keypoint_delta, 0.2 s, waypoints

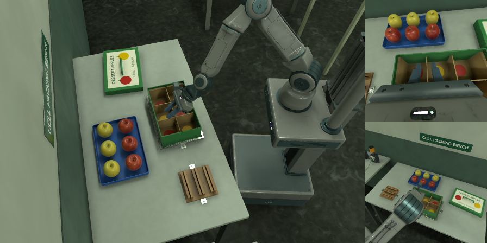R -61 1090 772, -68 71 -20, -29 0 96, 26. Base. Camera 1205, 0 83 55, 100 0 0

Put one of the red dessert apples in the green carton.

R493478499516511497513511496
